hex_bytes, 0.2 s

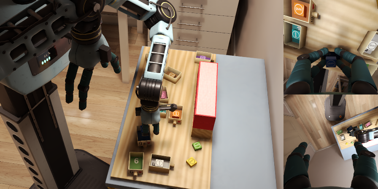R -112 561 541, 0 100 0, 53 0 85, 112, tips 19 -66 131, 19 66 131, -19 66 131, -19 -66 131. L 23 995 734, 0 100 8, 10 8 -99, 13, tips 19 16 130, 19 -13 129, -19 -19 131, -19 21 131. Base. Camera 1873, 0 74 67, 100 1 0

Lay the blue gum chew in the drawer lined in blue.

8008008008008008000008008008008008008008008008008008008007F97FB806800800800E2D800800800800800800800800800800800800800800800
